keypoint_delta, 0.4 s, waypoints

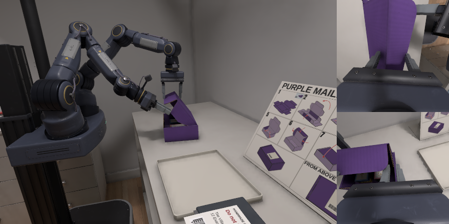R -22 241 859, 82 57 2, 1 2 -100, 16. L 2 201 987, -8 100 0, -100 -8 -3, 69. Base. Camera 387, -2 28 96, 100 8 0

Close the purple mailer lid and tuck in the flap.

R488487429501500508499501488 L487515499548511501514489500 B500500500
